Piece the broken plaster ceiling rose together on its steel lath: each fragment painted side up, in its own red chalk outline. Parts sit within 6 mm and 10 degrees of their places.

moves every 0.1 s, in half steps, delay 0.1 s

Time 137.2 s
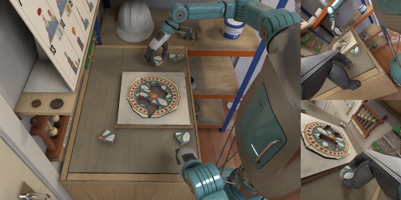C552 R512693459500600501419501441039t515518625i521571625m504573625e602642481 L531690327500600500521500402050t515486625i521421626m504421625e564655240

R495500428497406499500
R495500428500406500500
R495498428500406500500
R495498428500408500500
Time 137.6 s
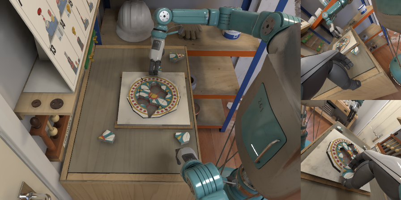C552 R511693443500600500476500403039t515518625i521571625m504573625e585649475 L531690327500600500521500402050t515486625i521421626m504421625e564655240

R496502429500410500500
R497504436500418500500e420506447
R498506454500440500500e443492465
R498508474500464500500t501508499e469492480
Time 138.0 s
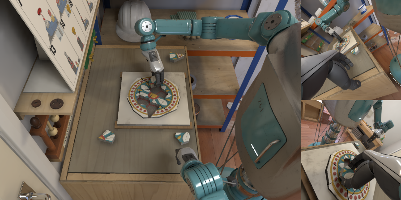C552 R510694430500600500533500406039t515518625i521571625m504573625e566653464 L531690327500600500521500402050t515486625i521421626m504421625e564655240

R499506489
R501502497500496500500
hold
hold
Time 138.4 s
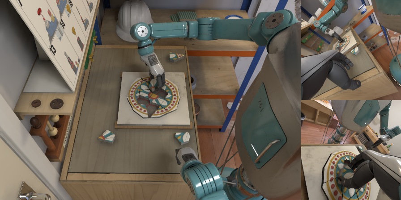C552 R510695426500600500549500413039t516518625i521571625m504573625e562652461 L531690327500600500521500402050t515486625i521421626m504421625e564655240

R502502499
R503506496501498502500
R502512495506498503500
R502516495513500502500
R502512495518500504500
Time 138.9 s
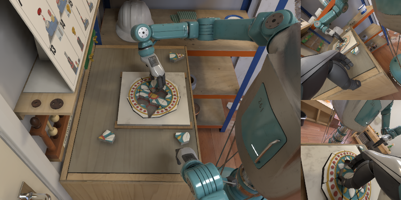C552 R510696426499600502549502413039t516518625i521571625m504573625e562653461 L531690327500600500521500402050t515486625i521421626m504421625e564655240

R501510493521500505500
R501510493518500504500
R502512495514500504500
R501506497508500502500
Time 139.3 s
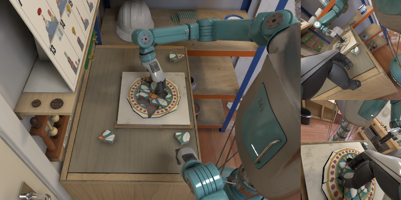C552 R510699425497599516549516414039t516518625i521571625m504573625e562653460 L531690327500600500521500402050t515486625i521421626m504421625e564655240

hold
R500500500
hold
Rt500506499i499497500m500497499
Rt500502500i500499500m500499500
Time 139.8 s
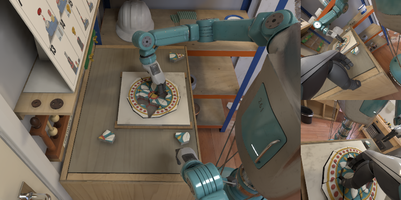C552 R510700425495598519549519415039t516518625i521571625m504573625e561653460 L531690327500600500521500402050t515486625i521421626m504421625e564655240

R499500503t500499500i500501500m500501500
Rt500499500
R499496503t500498500i500502500m500502500
R499482503t500498500i500503500m500503500
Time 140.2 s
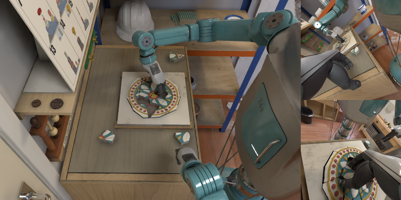C552 R510700425496598519549519415042t516516625i521572625m504574626e561653460 L531690327500600500521500402050t515486625i521421626m504421625e564655240

R501466502t500495500i500507500m500506500e496480509
R500466500498504501500t500490500i500512500m500511500e499476514
R500474500496512505500t500488500i500515500m500513500e509480520
R501484502488530511500t499492500
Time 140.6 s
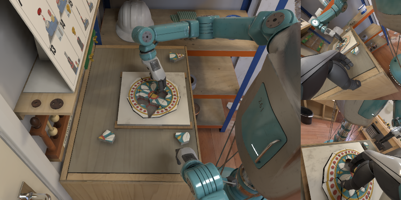C552 R510695426495598519548519414053t516512625i521579625m504581626e561650462 L531690327500600500521500402050t515486625i521421626m504421625e564655240

R502494504484550520500
R505500504481566528500
R506502508480574535500
R515500524487568536500
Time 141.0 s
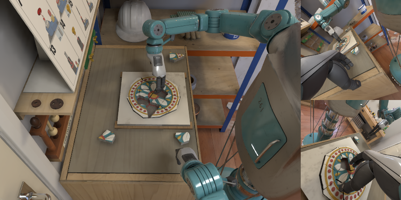C552 R510693426487598512514514402071t515504625i521590625m504590626e573648471 L531690327500600500521500402050t515486625i521421626m504421625e564655240

R527500542494558531500
R532500551495552530500
R532500551497540524500
R533498550500528516500e511346508 Le500500500
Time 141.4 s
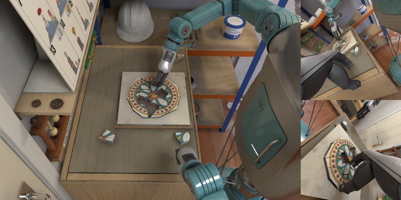C552 R514693434470594517466506406072t515503625i521590625m504590626e595629484 L531690327500600500521500402050t515486625i521421626m504421625e564655240

R534500555500526513500e519400497
R534498559500526513500
R548500577500518509500
R562502608
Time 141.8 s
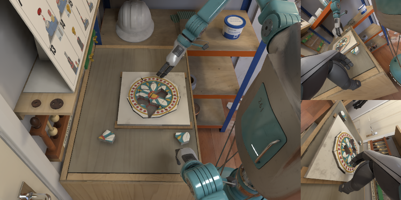C552 R521692446463590524447501415072t515503625i521590625m504590626e600605484 L531690327500600500521500402050t515486625i521421626m504421625e564655240

R567506618500502500500
R561508606
R543514577
R524520541
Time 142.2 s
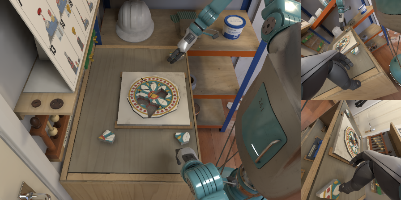C552 R535693468462589525444500417072t515504625i521590625m504590626e607592481 L531690327500600500521500402050t515486625i521421626m504421625e564655240

R509516518
hold
R500502500
hold
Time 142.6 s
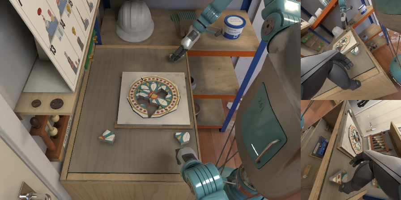C552 R538696474462589525444500417072t515504625i521590625m504590626e607592482 L531690327500600500521500402050t515486625i521421626m504421625e564655240

hold
hold
R491518505t500502500i500496500m500497500
R483536511t500504500i500494500m500495500
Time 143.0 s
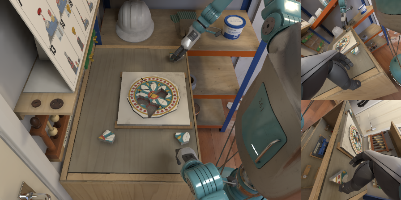C552 R538696474462589525444500417071t515504625i521590625m504590626e607592482 L531690327500600500521500402050t515486625i521421626m504421625e564655240

R482540512i500494500
R485534510t500504500i500494500m500495500
R492518506t500503500i500495501m500495500
R498506501t500503500i500495500m500495500
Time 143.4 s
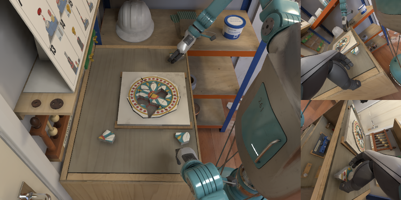C552 R535704476462589525444500417061t515508625i521582625m504584626e603600484 L531690327500600500521500402050t515486625i521421626m504421625e564655240

Rt500503500i500495500m500495500
Rt500504500i500495500m500495500
Rt500504500i500495500m500494500
Rt500504500i500495500m500494500
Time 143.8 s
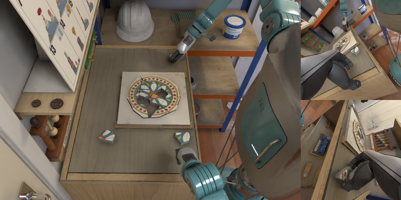C552 R535704476462589525444500417051t515511625i521576626m504578626e603601484 L531690327500600500521500402050t515486625i521421626m504421625e564655240

Rt500499500i500495500m500500499
Rt500502500i500499500m500499499
Rt500507499i500498499m500498499
Rt501510499i500496499m500496499
hold
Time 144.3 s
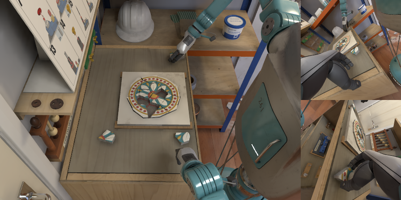C552 R535704476462589525444500417050t515510625i521574626m504577625e603601484 L531690327500600500521500402050t515486625i521421626m504421625e564655240

Rt500508499i500494499m500495499
hold
R502496499
R510474493
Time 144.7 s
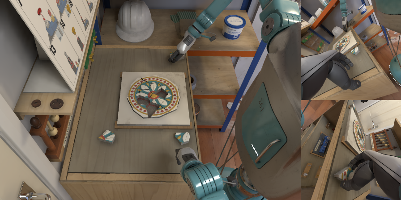C552 R535704477462589525444500417047t516512624i521573625m504576625e603601484 L531690327500600500521500402050t515486625i521421626m504421625e564655240

R517452489500502500500
R506454490500512500500
R488472495500522500500
R475486500500526500500
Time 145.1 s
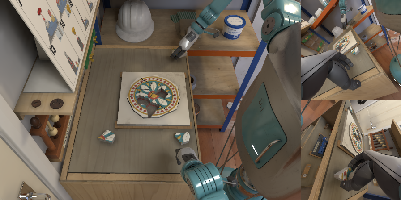C552 R536697475463589527441500419047t516512624i521573625m504576625e607594482 L531690327500600500521500402050t515486625i521421626m504421625e564655240

R471494502500528500500
R472496499500532500500
R470496498500534500500e536566508
R464494496500536500500
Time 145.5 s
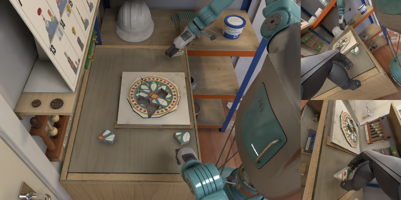C552 R531695475470589534425501433047t516512624i521573625m504576625e614602483 L531690327500600500521500402050t515486625i521421626m504421625e564655240

R457494500500540500500
R455494501501544502500
R454496502501548502500
R454496502501550502500
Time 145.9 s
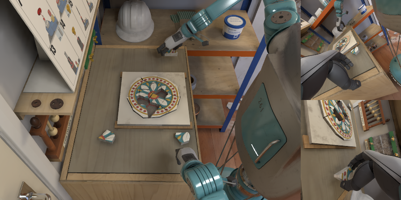C552 R523694476482589541409501458047t516512624i521573625m504576625e613613485 L531690327500600500521500402050t515486625i521421626m504421625e564655240

R440498502500562500500
R421500506500582500500
R409500508500594500500
R406500507501596502500e339534450
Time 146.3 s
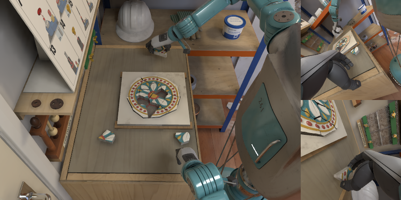C552 R511694477502589545400500505047t516512624i521573625m504576625e594620485 L531690327500600500521500402050t515486625i521421626m504421625e564655240

R412500506503592501500t499509500e349526433
R420500507502586499500
R436506503500570500500
R458510502500548500500
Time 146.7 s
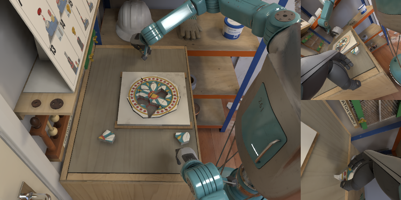C552 R493694478530589534425500567047t515512624i521573625m504576625e562626472 L531690327500600500521500402050t515486625i521421626m504421625e564655240

R479510502500526500500
hold
hold
hold
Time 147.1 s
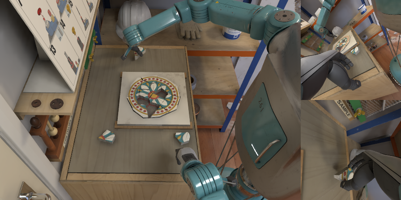C552 R488695478537589526443500582047t515512625i521573625m504576625e552629463 L531690327500600500521500402050t515486625i521421626m504421625e564655240

R497512504500492500500
R496522505500486500500
R497522504500490500500
R498520501
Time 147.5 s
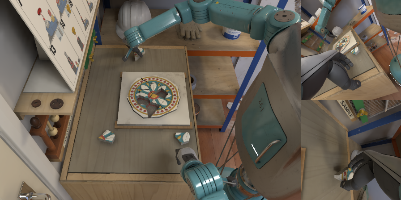C552 R487698479536589528439500579047t515512625i521573625m504576625e552630463 L531690327500600500521500402050t515486625i521421626m504421625e564655240

R500522500
R500522500
R500518500
R500514500
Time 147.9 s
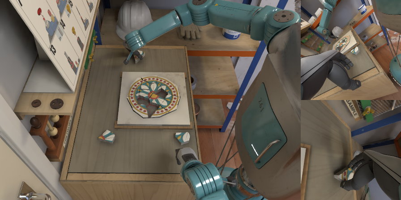C552 R487703479536589528438500578047t515512625i521573625m504576625e552632462 L531690327500600500521500402050t515486625i521421626m504421625e564655240

hold
R499502498
hold
hold
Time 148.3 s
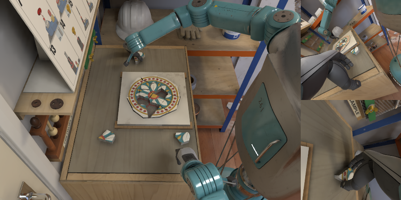C552 R487704479536589528438500578048t515512625i521573625m504576625e552633462 L531690327500600500521500402050t515486625i521421626m504421625e564655240

Rt500507500i500497500m500497500
R500500500t500502500i500499500m500499500
Rt500499500i500501500m500501500
Rt500499500i500501500
Rt500498500i500502500m500502500
Rt500498500i500503500m500503500
Rt500495500i500507500m500507500
Rt500494500i500511500m500509500
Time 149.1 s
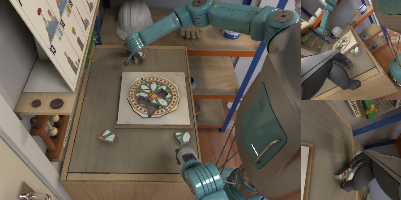C552 R487704479536589528438500578053t514509625i521576625m504579625e552633462 L531690327500600500521500402050t515486625i521421626m504421625e564655240

Rt501497500
Rt501500500
Ri500502500
hold
R500496500
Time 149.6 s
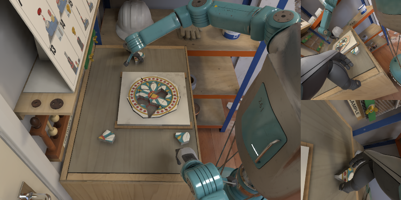C552 R487704479536589528438500578066t515506625i521587625m504587625e552633462 L531690327500600500521500402050t515486625i521421626m504421625e564655240

R500474500
R500452500500498500500
R503450501496494505500
R505462502491486509500
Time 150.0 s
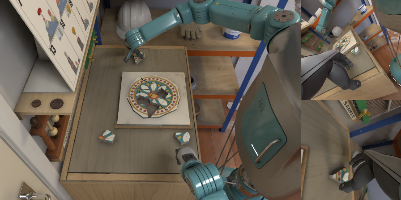C552 R487698479535589528437500577066t515506625i521587625m504587625e553631464 L531690327500600500521500402050t515486625i521421626m504421625e564655240

R509478504481470519500e564472557
R511492503469454528500
R514500504460448528500
R512506505459450524500
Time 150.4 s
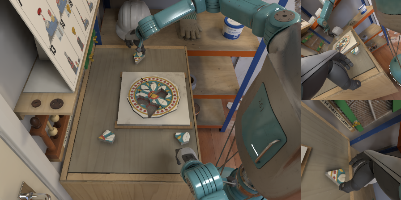C552 R488694479514597519419500559066t515506625i521587625m504587625e566626475 L531690327500600500521500402050t515486625i521421626m504421625e564655240

R507510505467462520500
R504514503480478513500
R501510502491490505500
R501504502
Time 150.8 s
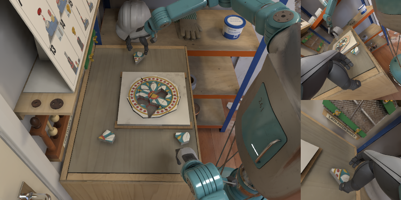C552 R489696479499600501408499538066t515506625i521587625m504587625e580624481 L531690327500600500521500402050t515486625i521421626m504421625e564655240

hold
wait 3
R499502498
hold
hold
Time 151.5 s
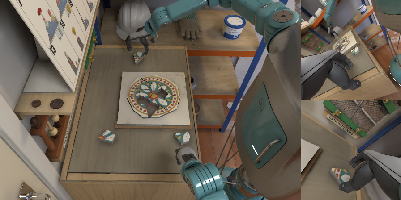C552 R489697479500600501407499538066t515506625i521587625m504587625e580624481 L531690327500600500521500402050t515486625i521421626m504421625e564655240

hold
R501516502t500504500i500495500m500495500
R501530502497500499500
R501532502i500495500m500495500
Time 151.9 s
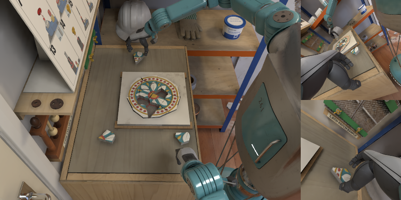C552 R489699479500600500407500538062t515508625i521584625m504585625e579624481 L531690327500600500521500402050t515486625i521421626m504421625e564655240

R501526502t500503500i500495500m500495500
R502516499t500504500i500495500m500495500
Ri500495500m500495500
Rt500504500i500495500m500495500
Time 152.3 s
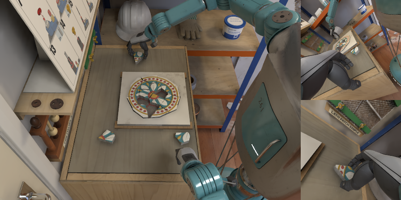C552 R489703479500600499407500538052t516512625i521578626m504579625e578626480 L531690327500600500521500402050t515486625i521421626m504421625e564655240

Rt500504500i500495500m500495500
Rt499504500i500495500m500495500
Rt499500500i500494500m500499500
Rt500504499i500498499
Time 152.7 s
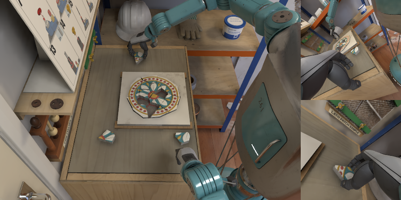C552 R489703479500600499407500538045t515514625i521573626m504574626e578626480 L531690327500600500521500402050t515486625i521421626m504421625e564655240

Rt501509499i500497499m500498499
Rt501510499
R498500501t501509499i499495499m500496499
Ri499494499
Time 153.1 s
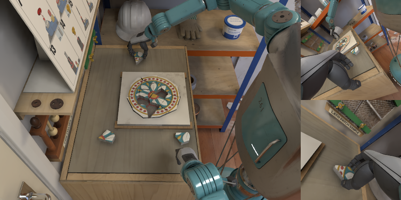C552 R489703479500600499407500538043t515515624i522573625m504575625e578626480 L531690327500600500521500402050t515486625i521421626m504421625e564655240

R500496500
R500476500
R501454497
R502452483
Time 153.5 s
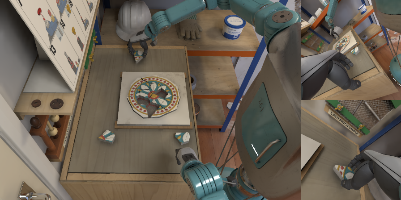C552 R489700479500600500407500538043t516515624i521573625m504574625e579625480 L531690327500600500521500402050t515486625i521421626m504421625e564655240

R508462464
R515478426
R523490390
R528498370e477504492
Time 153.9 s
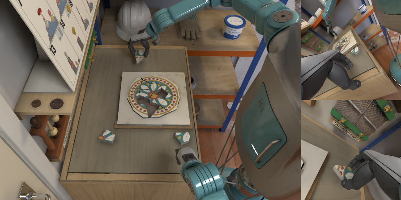C552 R491693468500600500407500538043t516515624i521573625m504574625e581623481 L531690327500600500521500402050t515486625i521421626m504421625e564655240

R529500362e466508487
R528500361e453512480
R529502362
R529500362
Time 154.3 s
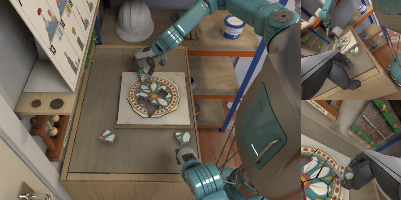C552 R497693438499600500407500538043t516515624i521573625m504574625e574625479 L531690327500600500521500402050t515486625i521421626m504421625e564655240

R529500362
R528502365
R527504377e424530429
R520508410e444520441
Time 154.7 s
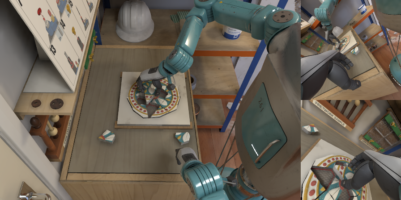C552 R503694409500600499407500538043t516515624i521573625m504574625e558632468 L531690327500600500521500402050t515486625i521421626m504421625e564655240

R510508447
R505506479
R502502495
hold
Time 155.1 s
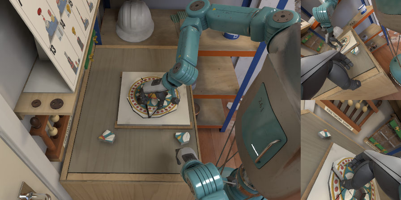C552 R505695399500600500407500538043t516515624i521573625m504574625e550636459 L531690327500600500521500402050t515486625i521421626m504421625e564655240

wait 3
Rt499509499
R499498503
hold
hold
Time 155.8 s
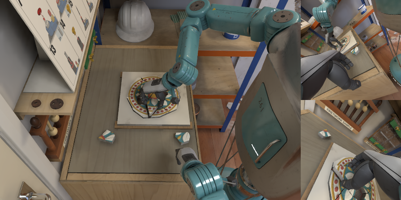C552 R505695399500600499407500538043t515515624i521573625m504574625e550635459 L531690327500600500521500402050t515486625i521421626m504421625e564655240

R500500500
hold
R499502498
R495506498502498499500
R495510498
R497516499
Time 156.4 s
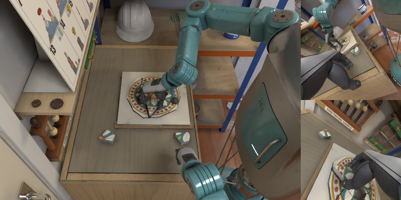C552 R505695399500600500407500537043t515515624i521573625m504574625e550636459 L531690327500600500521500402050t515486625i521421626m504421625e564655240

R500514500
R501508502
R501502502504500500500
R499502498510500497500
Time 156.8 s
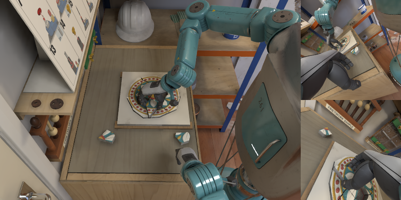C552 R504698399500600500407500537043t515515624i521573625m504574625e550637459 L531690327500600500521500402050t515486625i521421626m504421625e564655240

R499502494513500495500
R499502494516500496500t501509499
R500500496512498496500
hold
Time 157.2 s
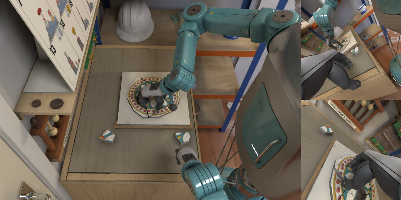C552 R504698399503600509407499537043t515515624i521573625m504574625e547637454 L531690327500600500521500402050t515486625i521421626m504421625e564655240

hold
R501500502t501507499i500496499m500497499
Rt500502500i500499500m500499500
R501500502t500499500i500501500m500501500
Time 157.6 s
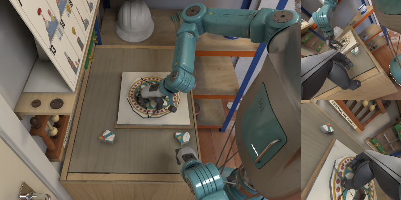C552 R504698399504599511407500536043t515515624i521573625m504574625e546637454 L531690327500600500521500402050t515486625i521421626m504421625e564655240

Rt500499500i500502500m500502500
R499492503t500498500i500502500m500502500
R498482501t500498500i500503500m500503500
R492480493500490500500t500495500i500507500m500507500
